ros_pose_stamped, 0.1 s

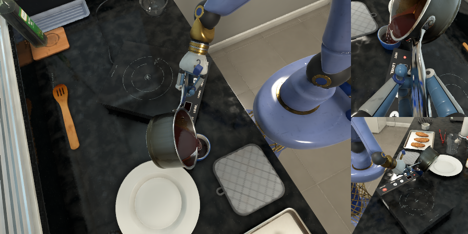R 470 -132 1026, 52 50 -69, 58 -80 -14, 32, tips 0 32 104, -13 -6 124, 14 -22 107. Camera 589 126 1596, -10 -35 -93, -91 42 -6
pose: {position: {x: 0.4701, y: -0.1319, z: 1.0262}, orientation: {x: -0.883, y: -0.258, z: -0.347, w: 0.182}}
gripper: {position: 0.0323}
thumb: {thumb_x: 0.0000, thumb_y: 0.0320, thumb_z: 0.1043}
index: {index_x: -0.0127, index_y: -0.0063, index_z: 0.1239}
middle: {middle_x: 0.0142, middle_y: -0.0222, middle_z: 0.1075}

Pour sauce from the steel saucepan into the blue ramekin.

pose: {position: {x: 0.4696, y: -0.1320, z: 1.0288}, orientation: {x: -0.876, y: -0.256, z: -0.362, w: 0.191}}
gripper: {position: 0.0173}
thumb: {thumb_x: 0.0000, thumb_y: 0.0090, thumb_z: 0.1323}
index: {index_x: 0.0141, index_y: 0.0193, index_z: 0.0279}
middle: {middle_x: -0.0188, middle_y: -0.0042, middle_z: 0.0245}
